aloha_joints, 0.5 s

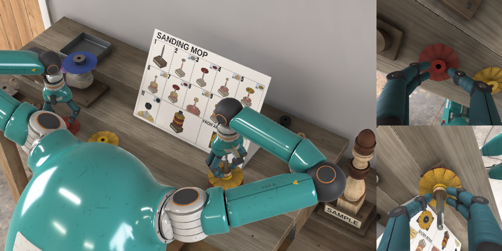R joints 108 77 -59 136 104 -91 -65, 365 -163 120, 3 5 -100, -87 49 -1, 26, tips 0 -22 145, 12 22 146, -12 21 146. L joints 97 128 -85 136 -81 68 -33, 307 421 42, 0 0 -100, 44 -90 0, 34, tips 0 25 145, 12 -25 146, -12 -25 146. Torso joints 373. Base. Camera -601 -761 1468, 56 42 -72, 57 -82 -3
[1.697, 2.226, -1.476, 2.380, -1.417, 1.194, -0.584, 0.27, 0.000, 0.025, 0.145, 0.012, -0.025, 0.146, -0.012, -0.025, 0.146, 1.887, 1.341, -1.026, 2.381, 1.820, -1.595, -1.130, 0.21, 0.000, -0.022, 0.145, 0.012, 0.022, 0.146, -0.012, 0.021, 0.146, 0.373, 0.000, 0.000, 0.000]

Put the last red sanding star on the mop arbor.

[1.653, 2.192, -1.516, 2.379, -1.478, 1.124, -0.557, 0.18, 0.000, 0.021, 0.145, 0.012, -0.020, 0.147, -0.012, -0.019, 0.147, 1.988, 1.346, -0.954, 2.301, 1.962, -1.691, -1.157, 0.29, 0.000, -0.028, 0.145, 0.012, 0.027, 0.146, -0.012, 0.026, 0.146, 0.373, 0.000, 0.000, 0.000]
